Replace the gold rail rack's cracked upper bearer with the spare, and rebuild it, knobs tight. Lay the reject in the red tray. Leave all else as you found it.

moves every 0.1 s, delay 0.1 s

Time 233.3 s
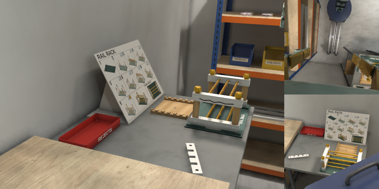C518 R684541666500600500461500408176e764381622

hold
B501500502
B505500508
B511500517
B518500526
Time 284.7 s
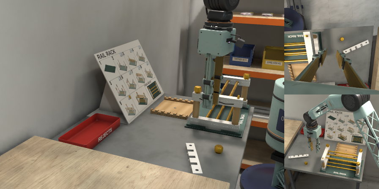C518 R563586509500600499433499426045e636432572

R496485522501538499500
R496484523501538499500
R495486524501537500500
R496486526501537500500
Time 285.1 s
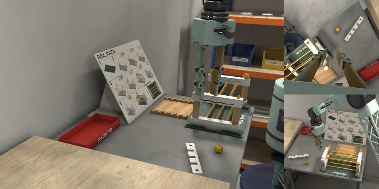C518 R560580518500600500404500473045e638428579

R496485528501537500500
R494488530501536500500
R494492531501533500500
R495499526501527500500
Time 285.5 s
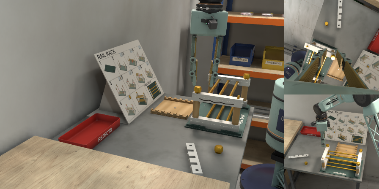C518 R558574530500600500403500525045e640424586

R498506515501517500500
R499509505501508500500
hold
hold
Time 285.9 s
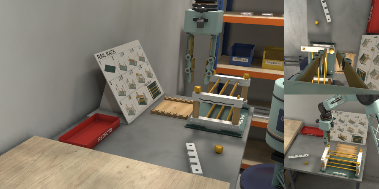C518 R556576536500600500412500547045e638425588

hold
hold
R500510501
R501518501
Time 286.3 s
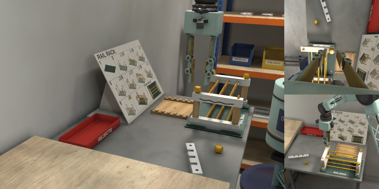C518 R556576536500600500411500546045e638425587

R500521500
R501514500500500500470
R500508500
hold
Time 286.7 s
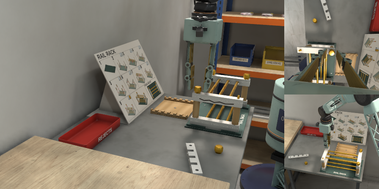C518 R557583536500600500411500546045e635427586

R500501500
hold
hold
hold
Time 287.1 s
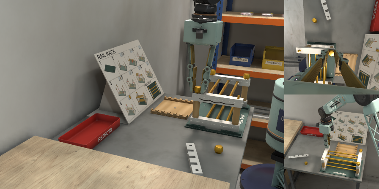C518 R557584536500600500411500546027e635427585

hold
R500500500500483500500
R500500500500466500500
R500500500500458500500
R500500500500458500500
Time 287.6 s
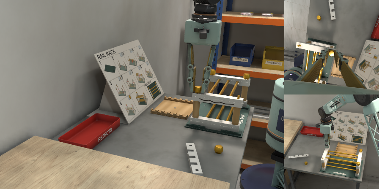C518 R556584536500600500401500517026e635427585

R500500500500458500500
R500500500500458500500
R500500500500458499500
R500500500500458499500
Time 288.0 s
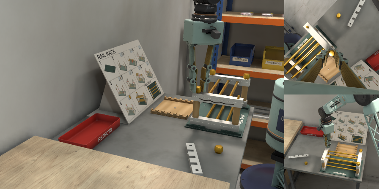C518 R556584536500600500410500456026e635427586

R500500500500458500500
R501500500500458500500
R500500500500458500500
R500500500500458500500
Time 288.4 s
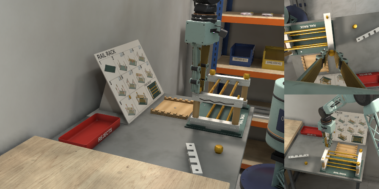C518 R556584536500600500452500412026e635427586

R500500500500458500500
R500500500501458500500
R500500500501458500500
R500500500500458500500
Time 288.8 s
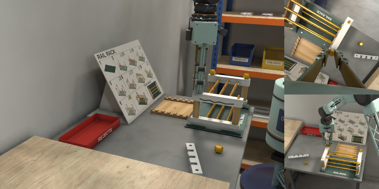C518 R556584536500600500512500401026e635427585

R500500500500458500500
R500500500500458500500
R500500500501458500500
R500500500500459500500
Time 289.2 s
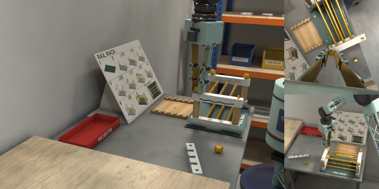C518 R556584536500600500567500426026e635427586

R500500500500458500500
R500500500500458500500
R500500500500458500500
R500500500500458500500
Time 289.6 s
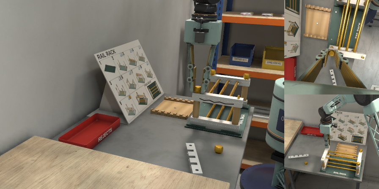C518 R556584536500600500598500478026e635427586

R500500500500458500500
R500500500500458500500
R500500500500458500500
R500500500500458500500
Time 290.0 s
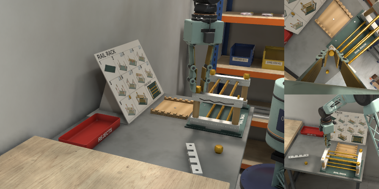C518 R557584536500600500592500539026e635427586

R500500500500458500500
R500500500500458500500
R500500500500458500500
R500500500500458500500
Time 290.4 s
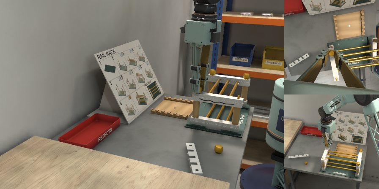C518 R557584536500600500552500585026e635427586

R500500500500458500500
R500500500500463500510
R500500500500478500500
R499500500500492500500
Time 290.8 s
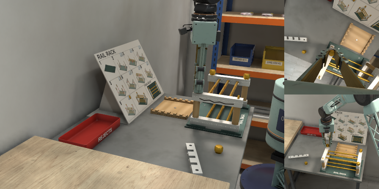C518 R557584536500600500499500600034e635427586

hold
R500500500
hold
hold
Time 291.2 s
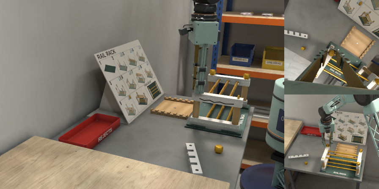C518 R556584536500600500497500600037e635427586

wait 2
R500500500500517500500
R500500500500534500500
R500500500500542500500
R500500500500542500500
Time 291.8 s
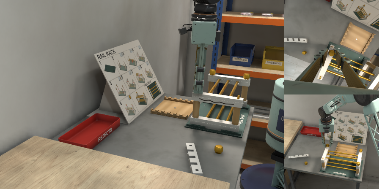C518 R557584536500600500528500596037e635427586

R500500500500542500500
R500500500500542500500
R500500500500542500500
R500500500501542500500
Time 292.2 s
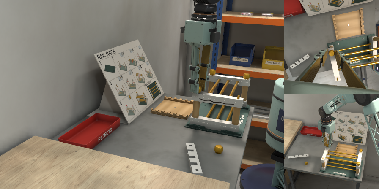C518 R556584536500600500573500568037e635427586

R500500500501542500500
R500500500500542500500
R500500501500542500500
R500500500500542500500
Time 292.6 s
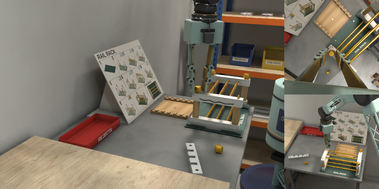C518 R557584536500600500600500505037e635427586

R500500499500542500500
R500500500500542500500
R500500500500542500500
R500500500500542500500
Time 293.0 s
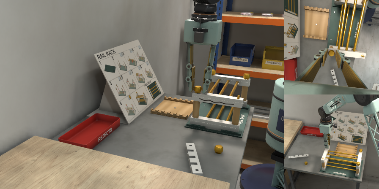C518 R557584536500600500588500453037e635427586

R500500500500542500500
R500500500500542500500
R500500500500541500500
R500500500500541500500
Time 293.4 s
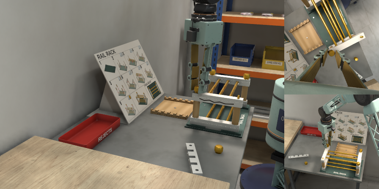C518 R556584536500600500538500407037e635427586

R500500500500542500500
R500500500500542500500
R500500500500542500500
R500500500501542500500
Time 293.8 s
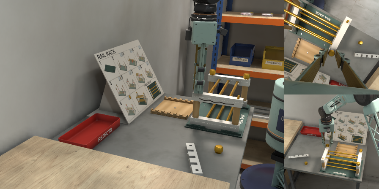C518 R556584536500600500477500403037e635427586

R500500500501542500500
R500500500500542500500
R500500500500542501500
R500500500500542501500
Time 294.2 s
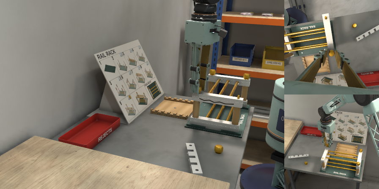C518 R556584536500600500425500434037e635427585

R500500500500542500500
R500500501500542500500
R500500500500541500500
R500500499500541500500
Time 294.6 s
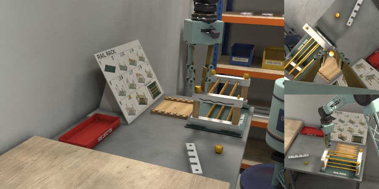C518 R556584536500600500401500490037e635427585

R500500500500542500500
R500500500500537500478
R500500500500522500500
R500500500500508500500
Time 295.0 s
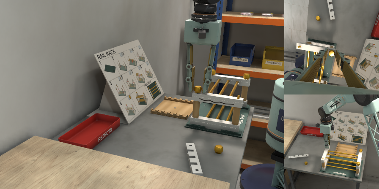C518 R557584536500600500408500540037e635427585

R500500500
hold
hold
hold
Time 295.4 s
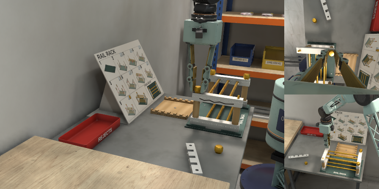C518 R556584536500600500411500546027e635427585

hold
R500500500500483500500
R500500500500466500500
R500500500500458500500
R500500500500458500500
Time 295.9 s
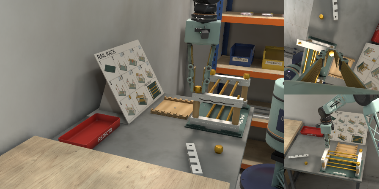C518 R556584536500600501400500508027e635427585

R500500500500458500500
R500500500500458500500
R500500500500459500500
R500500500500459500500
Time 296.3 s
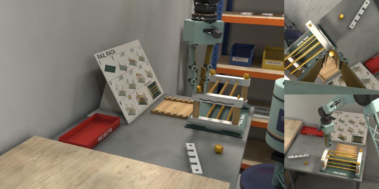C518 R556584536500600501414500449027e635427585

R500500500500458500500
R500500500500458500500
R500500500500458499500
R500500500500458499500
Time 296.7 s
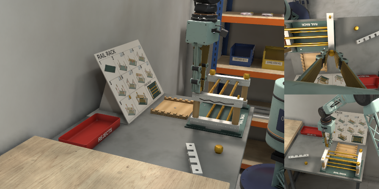C518 R556584536500600500459500409027e635427586

R500500500500458500500
R500500500500458500500
R500500500500458500500
R500500500500458500500
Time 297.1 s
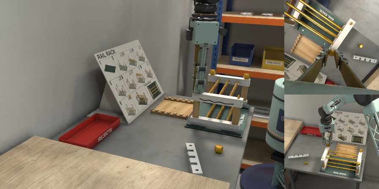C518 R556584536500600500512500401027e635427586

R500500500500458500500
R500500500500458500500
R500500500500458500500
R500500500500458500500
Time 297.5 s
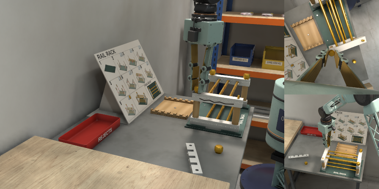C518 R556584536500600500567500426027e635427586

R500500500500458500500
R500500500500458500500
R500500500500458500500
R500500500500458500500
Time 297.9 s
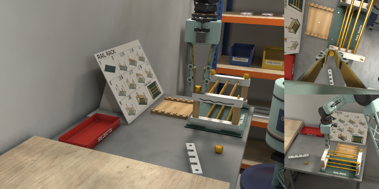C518 R556584536500600500599500486027e635427586

R500500500500459500500
R500500500500458500500
R500500500500458500500
R500499500500458500500
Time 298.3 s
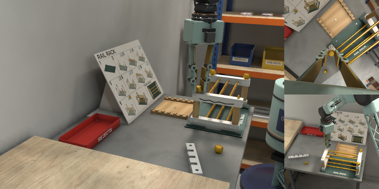C518 R556584536500600500592500539027e635427586

R500499500500458500500
R500499500500458500500
R500500500500458500500
R500499500501458500500
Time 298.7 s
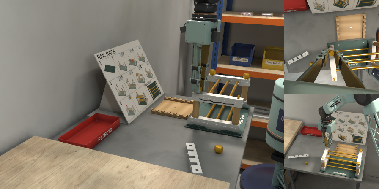C518 R556584536500600500553500585027e635427586

R500499500501458500500
R500500500500463500510
R500500501500478500500
R500500500500492500500
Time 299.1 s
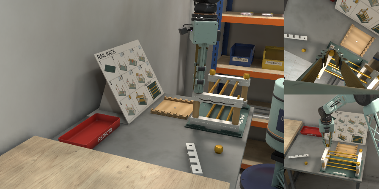C518 R556584536500600500498500600027e635427586

hold
hold
hold
hold
hold
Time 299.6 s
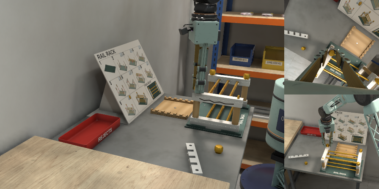C518 R556584536500600500497500600037e635427586

hold
R500500501500517500500
R500500501500534500500
R500500500500542500500
R500500499500542500500
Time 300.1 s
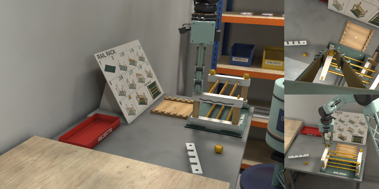C518 R556584536500600500528500596037e635427586

R500500500500542500500
R500500500500542500500
R500500500500542500500
R500500500500542500500
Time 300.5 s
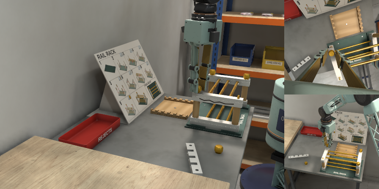C518 R556584536500600500583500556037e635427586

R500500500500542500500
R500500500500542500500
R500500500500542500500
R500500500500542500500
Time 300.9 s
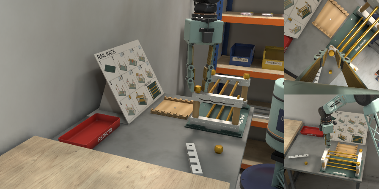C518 R556584536500600500600500497037e635427586

R500500500500541500500
R500500500500541500500
R500500500500542500500
R500500500500542500500
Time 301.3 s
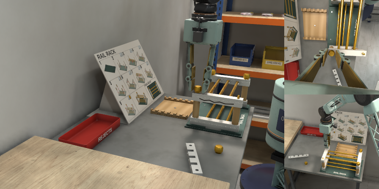C518 R556584536500600500584500446037e635427586

R500500500500542500500
R500500500500542500500
R500500500500542500500
R500500500500541500500
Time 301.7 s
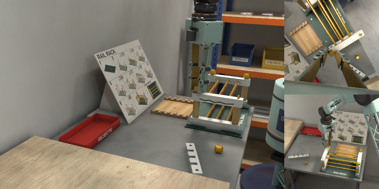C518 R556584536500600500538500407037e635427586

R500500500500542500500
R500500500500542500500
R500500500500542500500
R500500500500541500500
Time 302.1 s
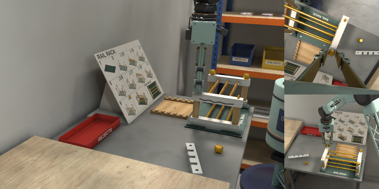C518 R556584536500600500469500405037e635427586

R500500500500541500500
R500500500500542500500
R500500500500542500500
R500500500500542500500
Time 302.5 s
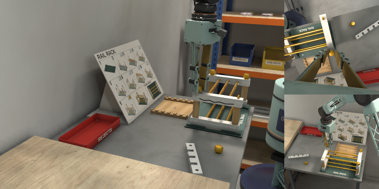C518 R556584536500600500420500440037e635427586

R500500500500542500500
R500500500500542500500
R500500500500542500500
R500500500500542500500
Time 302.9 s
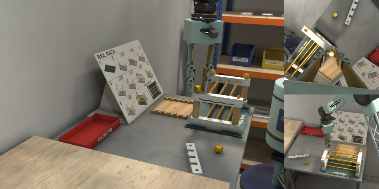C518 R556584536500600500401500489037e635427586

R500500500500542501500
R500500500500537501478
R500499500500522500500
R500500500500508500500
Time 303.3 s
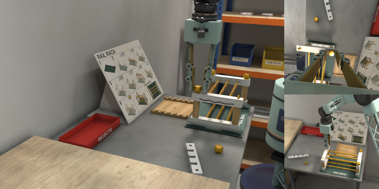C518 R556584536500600500411500546033e635427586

hold
hold
hold
hold
R500500500500482500500
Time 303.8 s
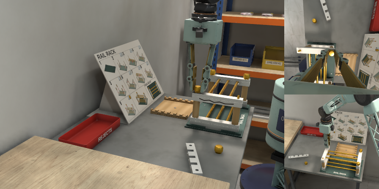C518 R556584536500600500412500547027e635427586

R500500500500465500500
R500500500500458500500
R500500500500458500500
R500500500500458500500
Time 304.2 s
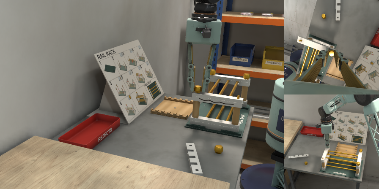C518 R556584536500600500400500508027e636427586

R500500500500458500500
R501500500500458500500
R501500500500458500500
R501500500500458500500
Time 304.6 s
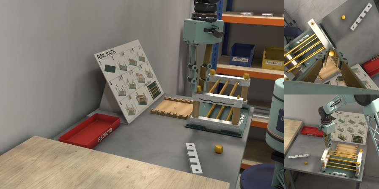C518 R556584536500600500418500443027e636426586

R500500500501459500500
R500500500501458500500
R500500500500458499500
R500500500500458499500
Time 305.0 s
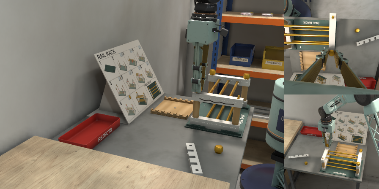C518 R556584536500600500466500406027e636427586

R500500500500458500500
R500500500501458500500
R500500500501458500500
R500500500500458500500
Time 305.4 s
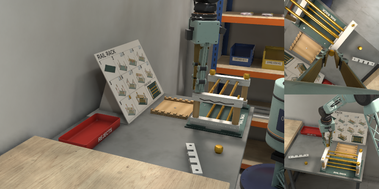C518 R556584536500600500527500404027e635427586

R500500500500458500500
R500500500500458500500
R500500500501458500500
R500500500500458500500
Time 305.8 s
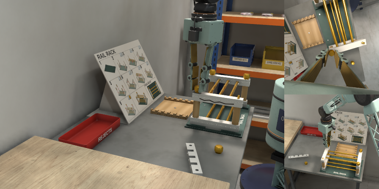C518 R556583536500600500578500437027e635427586

R500500500500458500500
R500500500500458500500
R500500500500458500500
R500500500500458500500
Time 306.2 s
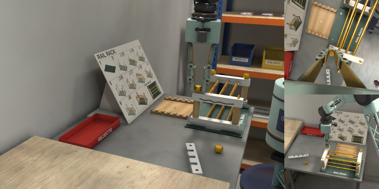C518 R557583536500600500600500494027e635427586

R500500500500458500500
R500500500500459500500
R500500500500459500500
R500500500500458500500
